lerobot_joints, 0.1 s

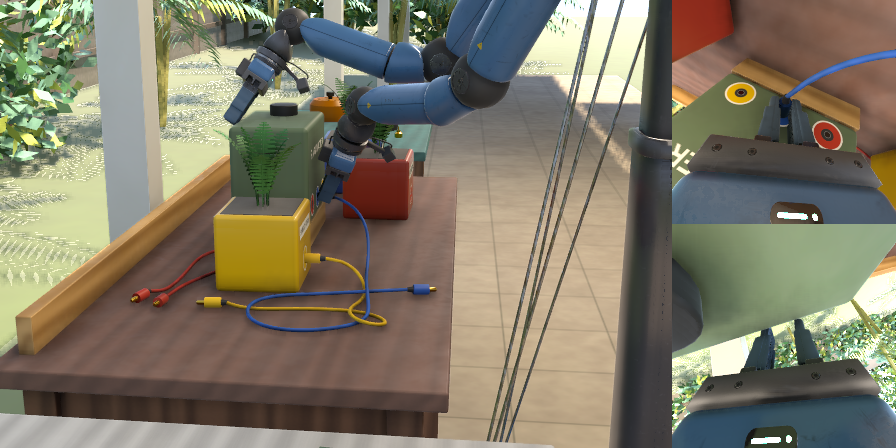R joints 8 26 82 22 -79 -11, 697 -221 1071, 53 30 -80, -15 95 26, 30. L joints -47 27 55 -4 -52 52, 507 -231 913, 38 -33 -86, 2 94 -35, 16. Torso joints 825. Base. Camera 283 1666 1361, 10 -96 -26, -99 -11 -1
{"right_j1.pos": 8.3, "right_j2.pos": 26.5, "right_j3.pos": 82.1, "right_j4.pos": 22.5, "right_j5.pos": -78.7, "right_j6.pos": -10.9, "right_grip.pos": 32, "left_j1.pos": -47.4, "left_j2.pos": 27.1, "left_j3.pos": 55.3, "left_j4.pos": -4.2, "left_j5.pos": -52.2, "left_j6.pos": 52.0, "left_grip.pos": 17, "t1.pos": 824.8, "forward.pos": 0.0, "left.pos": 0.0, "turn_left.pos": 0.0}

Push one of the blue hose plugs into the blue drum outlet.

{"right_j1.pos": 8.3, "right_j2.pos": 26.1, "right_j3.pos": 81.1, "right_j4.pos": 22.0, "right_j5.pos": -80.1, "right_j6.pos": -11.0, "right_grip.pos": 32, "left_j1.pos": -46.9, "left_j2.pos": 28.4, "left_j3.pos": 53.0, "left_j4.pos": -6.7, "left_j5.pos": -48.8, "left_j6.pos": 53.6, "left_grip.pos": 0, "t1.pos": 824.0, "forward.pos": -0.1, "left.pos": -0.1, "turn_left.pos": 0.0}
